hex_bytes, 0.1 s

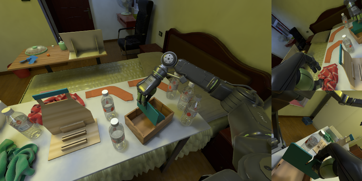R 43 427 374, -14 99 -3, -80 -13 -59, 0, tips 15 41 124, 23 54 125, 6 53 126, -10 42 56, -22 42 51. L -504 215 308, 6 99 11, -52 13 -84, 23, tips 15 -28 124, 24 -65 126, 6 -66 126, -10 -41 66, -22 -39 59. Base. Camera 1433, 0 68 73, 100 0 0

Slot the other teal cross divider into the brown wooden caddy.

7F87D382A8098097CDFFF800800800800800800800800800800800800800800800800800800800800800C2C800800800800800800800800800800800800800800800800800800
